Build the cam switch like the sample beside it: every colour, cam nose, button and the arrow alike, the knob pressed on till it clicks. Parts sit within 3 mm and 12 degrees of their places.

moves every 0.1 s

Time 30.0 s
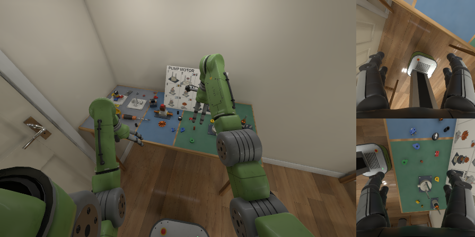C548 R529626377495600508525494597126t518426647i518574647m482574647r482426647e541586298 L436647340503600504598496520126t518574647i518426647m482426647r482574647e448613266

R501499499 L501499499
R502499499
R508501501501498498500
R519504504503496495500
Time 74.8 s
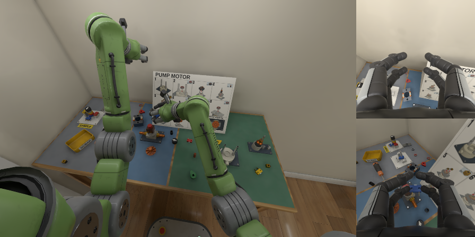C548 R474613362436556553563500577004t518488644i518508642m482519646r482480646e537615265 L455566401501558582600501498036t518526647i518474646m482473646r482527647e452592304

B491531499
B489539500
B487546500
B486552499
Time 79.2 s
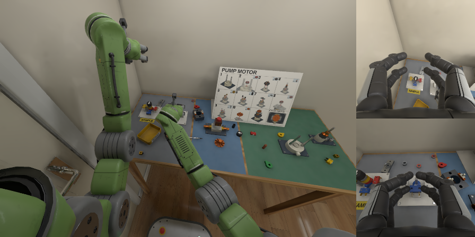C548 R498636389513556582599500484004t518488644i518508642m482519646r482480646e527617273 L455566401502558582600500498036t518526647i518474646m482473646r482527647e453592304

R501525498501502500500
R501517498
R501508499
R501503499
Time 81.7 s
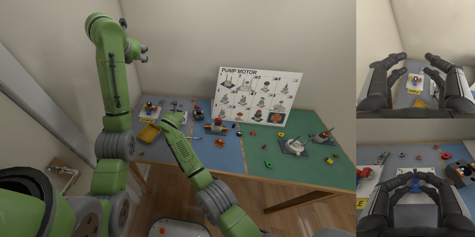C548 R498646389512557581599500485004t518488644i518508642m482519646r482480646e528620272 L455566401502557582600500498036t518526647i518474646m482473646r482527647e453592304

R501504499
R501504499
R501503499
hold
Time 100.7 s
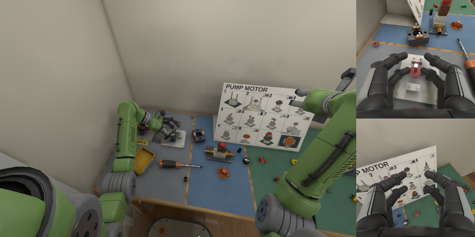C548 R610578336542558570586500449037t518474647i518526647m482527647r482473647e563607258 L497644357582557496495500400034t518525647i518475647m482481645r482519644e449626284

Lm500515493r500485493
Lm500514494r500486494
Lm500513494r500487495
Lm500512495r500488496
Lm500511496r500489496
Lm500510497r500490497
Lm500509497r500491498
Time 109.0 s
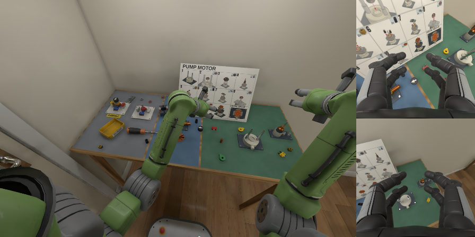C548 R610578336542558570586500449037t518474647i518526647m482527647r482473647e563607258 L537619372554562557573500432041t518528647i518472647m482472647r482529647e469623282

L521523499500483500500
L521524498500482501500
L521523498499482501500
L520522499499482500500
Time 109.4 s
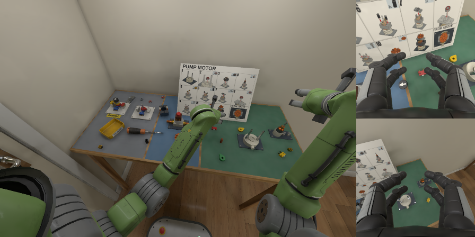C548 R610578336542558570586500449037t518474647i518526647m482527647r482473647e563607258 L546630372536564568589500454041t518528647i518472647m482472647r482529647e476625279

L517523499500483500500
L513521499500486501500
L509519499500488501500
L504516499500491500500
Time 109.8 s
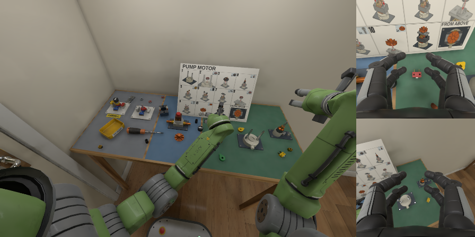C548 R610578336542558570586500449037t518474647i518526647m482527647r482473647e563607258 L551639372520564574596500473041t518528647i518472647m482472647r482529647e483624278

L501513498500494500500
L499507499
hold
hold
hold
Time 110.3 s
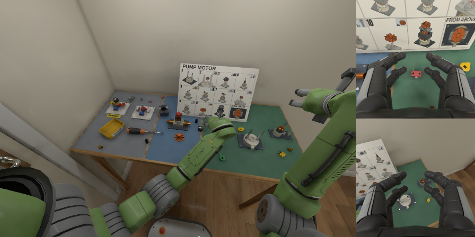C548 R610578336542558570586500449037t518474647i518526647m482527647r482473647e563607258 L551642372518564575597501477041t518528647i518472647m482472647r482529647e484625278

hold
L500505498500500499500
L500511498
L500515498500501500500
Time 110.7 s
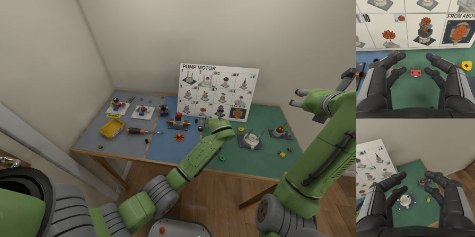C548 R610578336542558570586500449037t518474647i518526647m482527647r482473647e563607258 L552645372518564575597500476041t518528647i518472647m482472647r482529647e483626277

L500515498
L499512498500501500500
L500507498
L499504499
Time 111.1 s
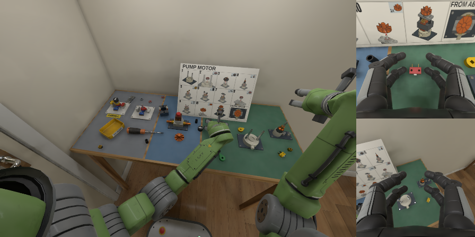C548 R610578336542558570586500449037t518474647i518526647m482527647r482473647e563607258 L552650371519564574597500475041t518528647i518472647m482472647r482529647e483627277

L499501499
hold
Lt500497500i500504500m500503500r500497500
Lt500491500i500509500m500509500r500492500
Lt500496500i500502500m500503500r500497500
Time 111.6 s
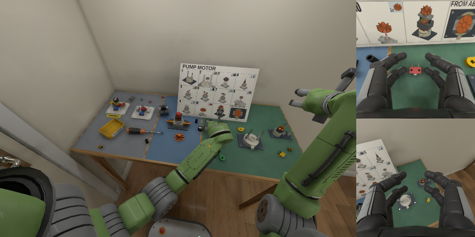C548 R610578336542558570586500449037t518474647i518526647m482527647r482473647e563607258 L552650372519564574597500475034t518525647i518475647m482473647r482526647e483627277

Lt500495499i500508498m500509498r500493499
Lt500492497i500513496m500514496r500487496
Lt500490497i500515495m500516495r500485496
hold
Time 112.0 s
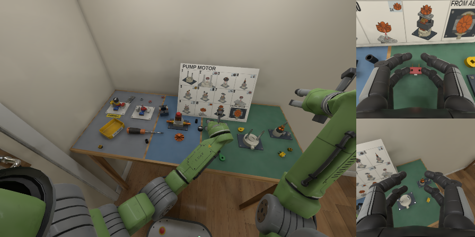C548 R610578336542558570586500449037t518474647i518526647m482527647r482473647e563607258 L552650371519564574597500475012t518516644i518487644m482481645r482521646e482627277

hold
Li500502500
Lr500488496
hold
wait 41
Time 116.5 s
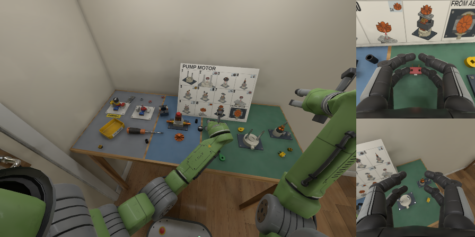C548 R610578336542558570586500449037t518474647i518526647m482527647r482473647e563607258 L552650371519564574597500475004t518512644i518492642m482481645r482520646e482627277

L499493499
L499486499
L499481500
L499481500
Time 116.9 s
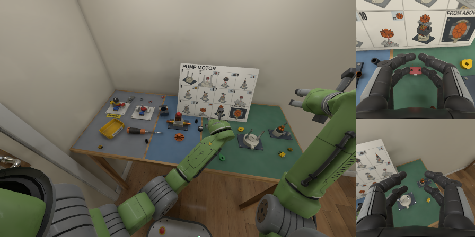C548 R610578336542558570586500449037t518474647i518526647m482527647r482473647e563607258 L552645371519564574597500475004t518512644i518492642m482481645r482520646e483626277

L499488499
hold
hold
hold
L498495499500504499500
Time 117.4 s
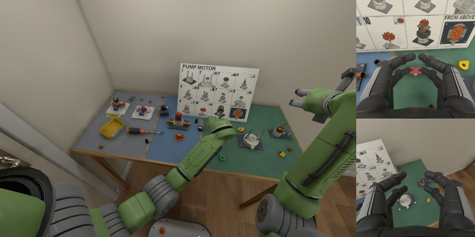C548 R610578336542558570586500449037t518474647i518526647m482527647r482473647e563607258 L552643371519564574597500475004t518512644i518492642m482481645r482520646e483625277

L497490498500508499500
L494488497500511500500
L492488495500513500500
L489489491500516500500
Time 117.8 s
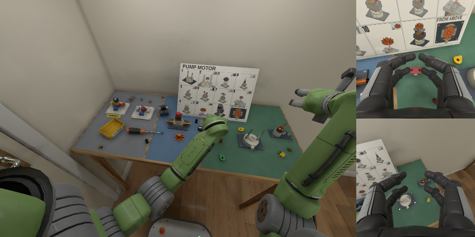C548 R610578336542558570586500449037t518474647i518526647m482527647r482473647e563607258 L551639370531564570592500460004t518512644i518492642m482481645r482520646e479626277

L485490489501518500500
L483492488501518499500
L482493487500518499500
L482494487500519500500
